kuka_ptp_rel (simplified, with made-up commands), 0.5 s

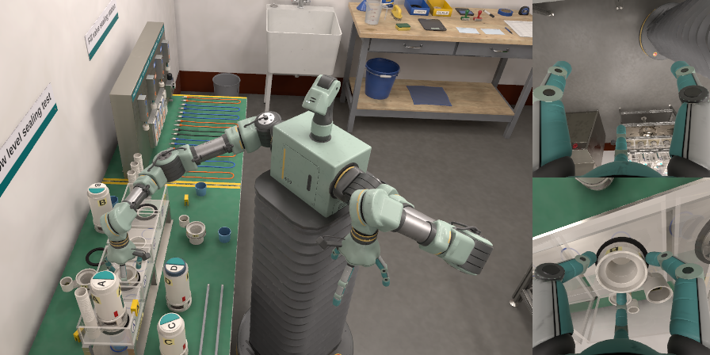R joints 72 28 -78 57 105 -100 56, 624 -260 160, 1 0 -100, 100 6 1, 79, tips 0 -48 147, 41 24 146, -41 24 147. L joints 152 75 -114 118 -121 150 -120, 304 401 525, 0 0 -100, -26 -97 0, 142, tips 0 82 147, 71 -41 147, -71 -41 147. Torso joints 491. Base. Camera 988 811 1447, -53 -57 -63, -76 65 5

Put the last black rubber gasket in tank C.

R: PTP_REL {A1 7.02, A2 7.57, A3 -0.47, A4 11.36, A5 9.80, A6 -10.00, A7 8.43}
R: GRIP(55.7)
R: SET_thumb({thumb_x 0.0, thumb_y 12.8, thumb_z -10.0})
R: SET_index({index_x -10.4, index_y -6.1, index_z -10.0})
R: SET_middle({middle_x 10.7, middle_y -6.4, middle_z -10.0})
L: PTP_REL {A1 0.04, A2 0.00, A3 0.06, A4 0.10, A5 0.04, A6 0.04, A7 0.09}
